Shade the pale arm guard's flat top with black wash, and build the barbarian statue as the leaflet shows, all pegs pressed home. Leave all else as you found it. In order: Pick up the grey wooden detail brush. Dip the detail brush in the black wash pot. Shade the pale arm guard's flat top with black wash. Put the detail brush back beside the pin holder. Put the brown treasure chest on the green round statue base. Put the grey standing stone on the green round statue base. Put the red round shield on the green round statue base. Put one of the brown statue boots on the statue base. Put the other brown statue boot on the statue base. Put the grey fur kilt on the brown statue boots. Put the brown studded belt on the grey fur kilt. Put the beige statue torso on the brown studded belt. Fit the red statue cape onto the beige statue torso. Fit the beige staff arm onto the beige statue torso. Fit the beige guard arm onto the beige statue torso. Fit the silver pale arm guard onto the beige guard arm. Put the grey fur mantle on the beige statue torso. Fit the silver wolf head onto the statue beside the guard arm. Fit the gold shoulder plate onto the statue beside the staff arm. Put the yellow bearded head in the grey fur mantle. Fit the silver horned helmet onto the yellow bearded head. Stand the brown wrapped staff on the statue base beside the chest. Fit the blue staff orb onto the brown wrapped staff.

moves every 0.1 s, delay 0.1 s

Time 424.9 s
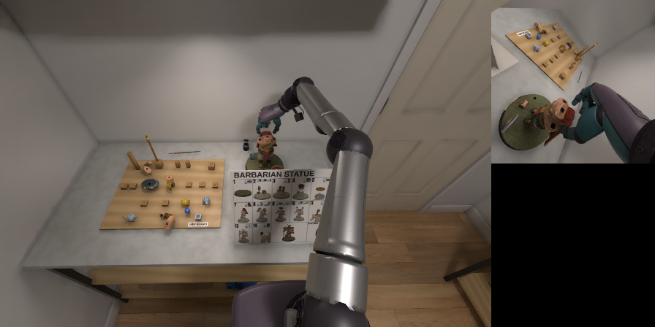C548 R521652430500599515400501494031t515515624i515579626m506544574r490541565l478540559e559590340

R498478498494517502500r500499501l500499501
R495485495493521502500
R492492493492523502500
R489497490492523503500
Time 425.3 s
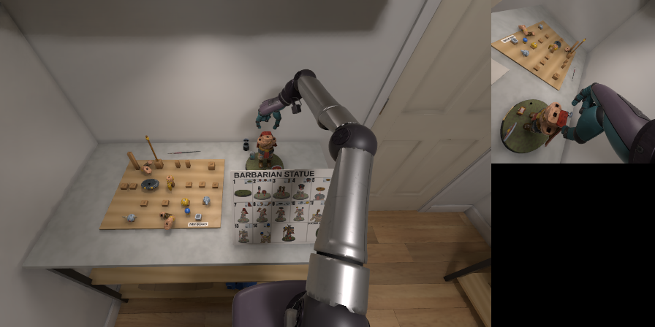C548 R520645429501600508401500514031t515515624i515578626m506544574r490540566l478539560e560584337

R488501489492523504500
R488502489493523504500
R488503489493523505500
R488503489493523505500
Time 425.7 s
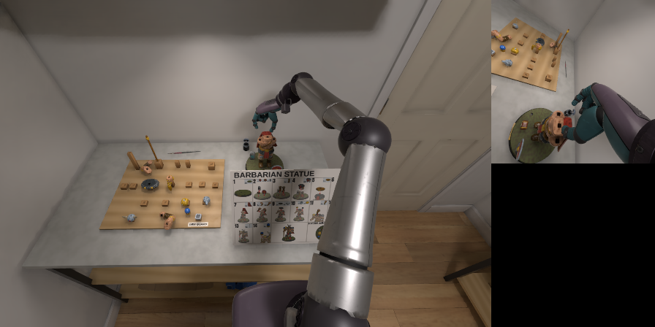C548 R515646425497600498410498543031t515515624i515578626m506544574r490540566l478539560e562577333

R489504488493524506500
R489503488494523506500
R489503488495523507500
R489503488495523507500
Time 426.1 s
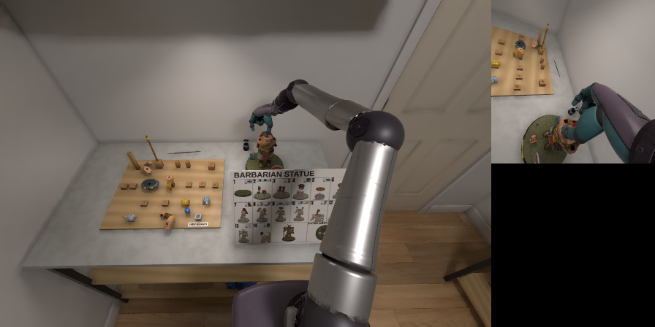C548 R512647422490599492422497563031t515515624i515578626m506544574r490540566l478539560e562570329

R488503488495523507500
R489503488496523507500
R489504487496523508500
R489504487497523508500
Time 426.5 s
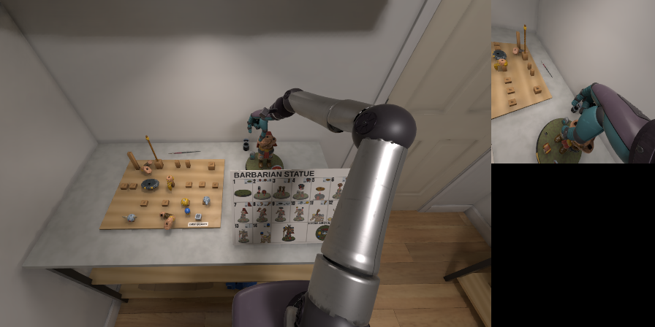C548 R507648418479597491442495582031t515515624i515578626m506544574r490540566l478539560e561564324

R489504487497523508500
R489503487498523508500
R488503487499523508500
R489503487499522508500
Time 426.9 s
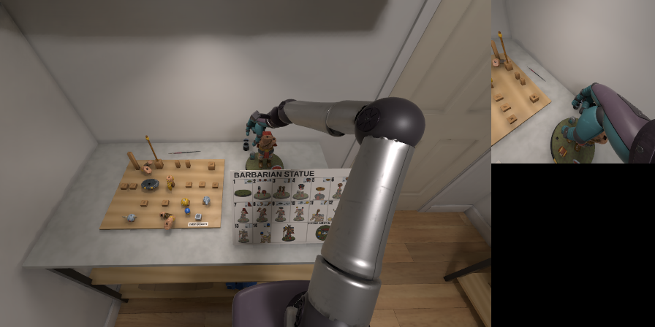C548 R503650414467594496470494595031t515515624i515578626m506544574r490540566l478539560e558558320

R490503488500521508500
R492503490500517506500
R494502492500513504500
R497501494500508503500
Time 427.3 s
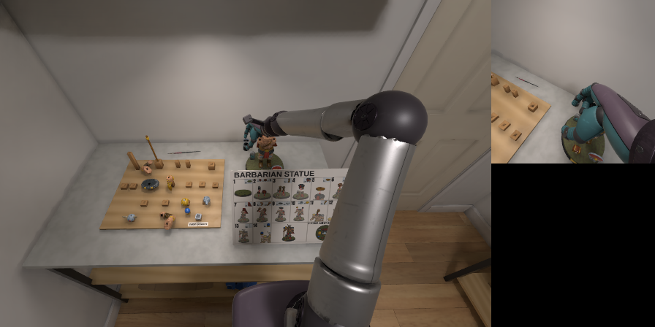C548 R499651411460592503490493599031t515515624i515578626m506544574r490540566l478539560e553554317

R498500496
R500500498500502501500
R500499499
hold
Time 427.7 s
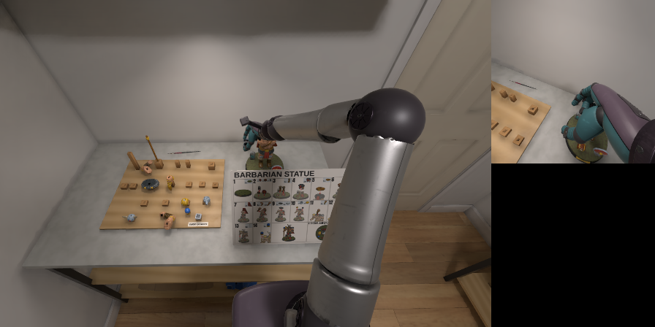C548 R499651411458591505495493600031t515515624i515578626m506544574r490540566l478539560e552553317

hold
hold
B500502500
B500511500
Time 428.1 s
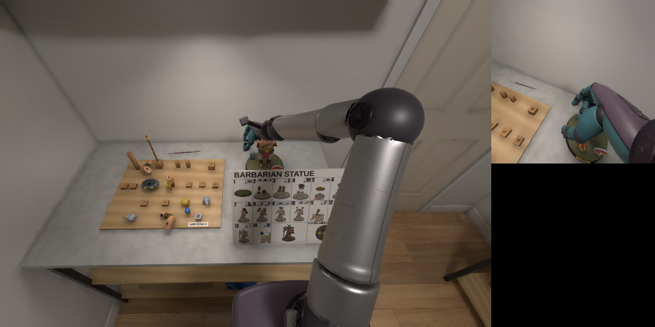C548 R498651411458591505496493600031t515515624i515578626m506544574r490540566l478539560e552553317

B500524500
B500538499
B500550499
B500558499
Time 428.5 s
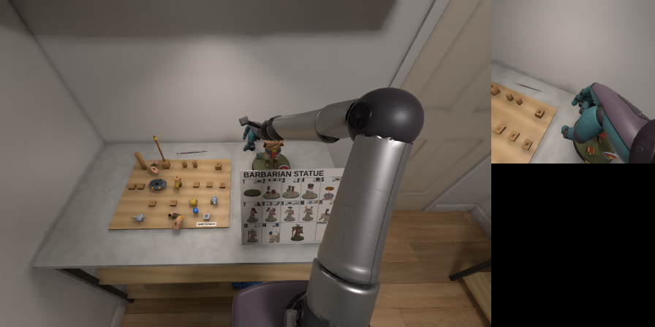C548 R496649413458591505496493600031t515515624i515578626m506544574r490540566l478539560e548551318

B500561499
B500560499
B500557499
B500550499
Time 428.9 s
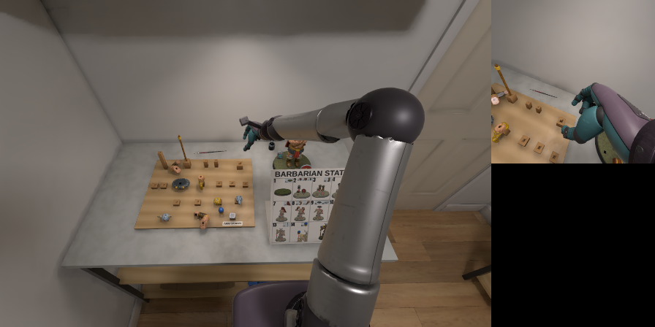C548 R491650410458591505496493600031t515515624i515578626m506544574r490540566l478539560e547552315

B500539500
B500526500
B500512500
hold
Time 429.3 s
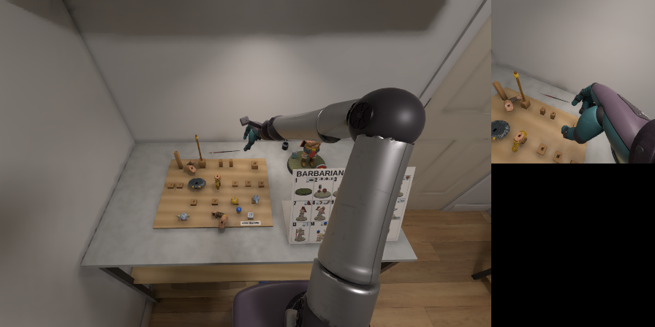C548 R501649411459591506497493600031t515515624i515578626m506544574r490540566l478539560e553551316

hold
Ri500501500 B500501500
Rt500495501i501507501m500500508
Rt500486501i504516501m499508528
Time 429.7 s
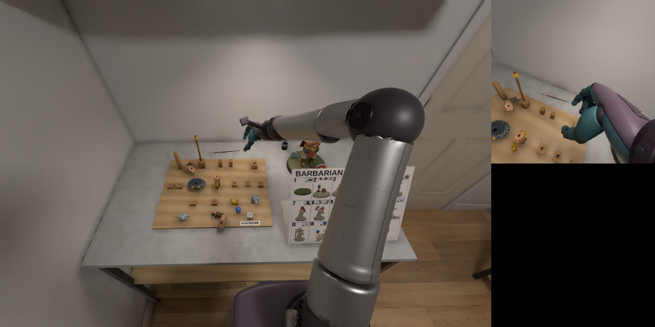C547 R494651411458591505495493600035t515513625i515582626m506543579r490540566l478539560e548553318

Rt500478500i506519500m499535546
Rt500478498i506517499m500557541
Ri503511498m501547523
Ri503507498m501529504
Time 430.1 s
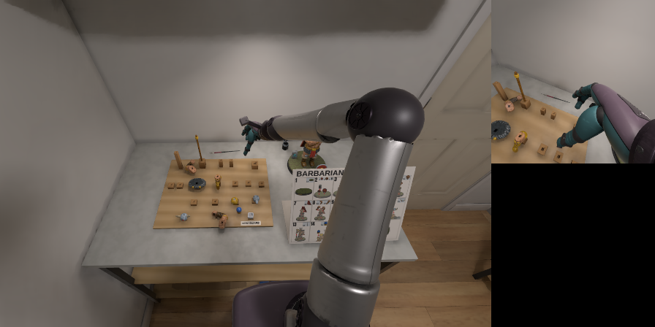C548 R500649411458591506497493600092t515490624i522602625m506593626r490540566l478539560e552551316

Ri502504499m501514499
hold
hold
Rm500501500
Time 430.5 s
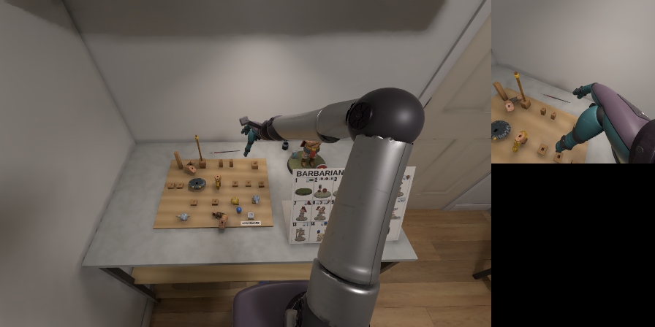C548 R500649411458591506497493600096t515488623i524606624m507606625r490540566l478539560e552551316

R501502499e499504501
R501509499e499511501
R500519499e500520501
R500528499e501527503
R500531499e502530504
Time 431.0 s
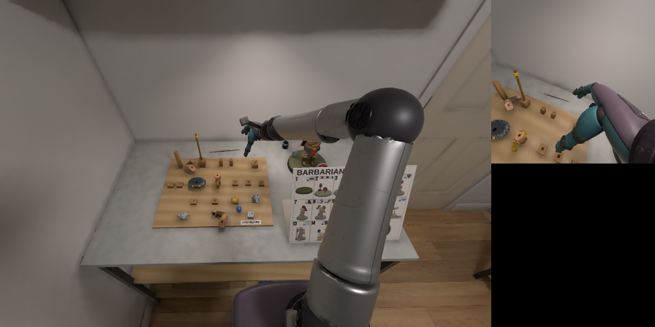C549 R501653410458591505496493600096t515488623i524606624m507606625r490540566l478539560e554556316

R501529499e501528502
R501527499e500527501
R501522499e499525499
R500515498e498520497
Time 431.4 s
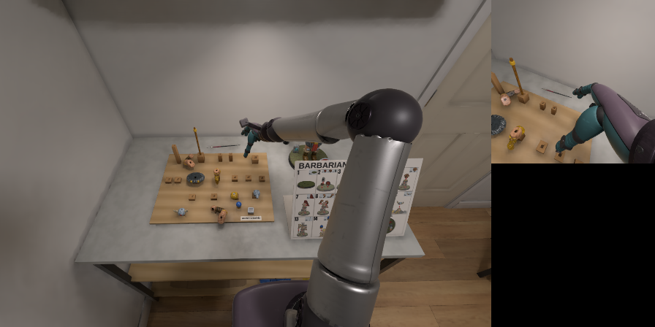C548 R499652412458591506498493600096t515488623i524606624m507606625r490540566l478539560e552555318

hold
hold
R501500499
hold
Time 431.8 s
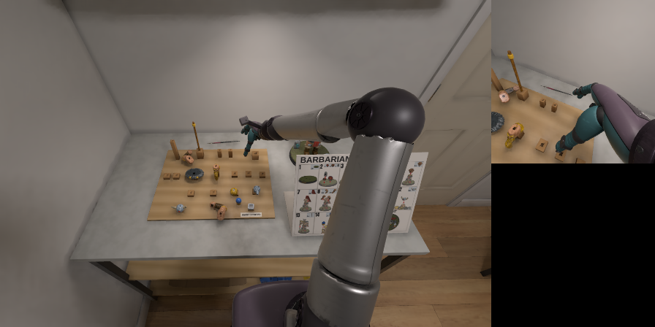C548 R496650413458591504494493600096t515488623i524606624m507606625r490540566l478539560e550552320

hold
hold
R500500496500502501500t500511501i500493501m500492500
R498500492500504502500t500516501i500488501m500487500
R496501484501509503500t500515501i500487501m500487501
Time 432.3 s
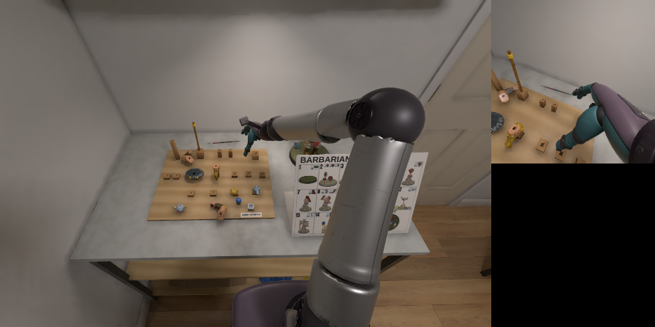C548 R495650412458590505496493600087t515497624i523599626m506599625r490540566l478539560e550552319

R493502476501513505500t500512500i500489500m500487500
R491503469502517506500t500514500i500489500m500488500
R489504464502520507500t500513500i500489500m500488500
R489504461503522507500t500506500i500489500m500488500
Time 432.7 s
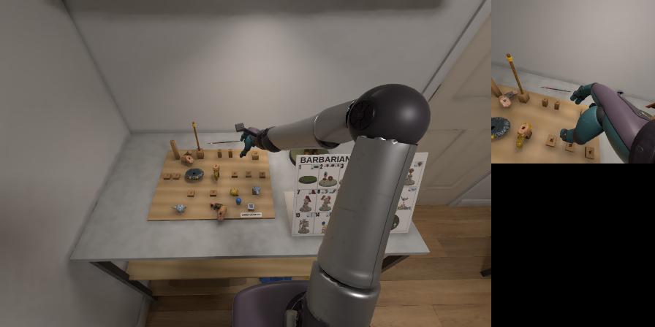C548 R492651402453587516518491598052t515515624i523583626m506582625r490540566l478539560e547547315

R489504460503523507500t500503500i500496500m500495500
R489504460504523507500t500502500i500495500m500496500
R489505461504522507500t500501500i500499500
R489505461504522507500t500506499i500496499m500496499r500500498l501501498e482498499
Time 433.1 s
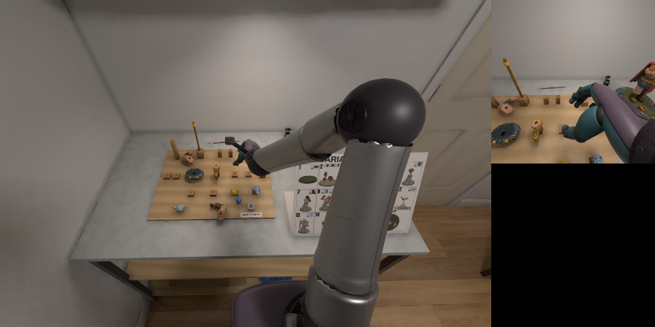C548 R488652392452582531541490591045t515517624i523577626m506577625r490540566l478539560e540544311

R488505460505522507500t500502500i500498500m500499500r500501500l501500500
R488505460505523506500t500506499i500496499m500496499r500500499l500500499
R488505460506523506500t500498500i501500500m500501500r500500501l500500501
R487505460506523505500
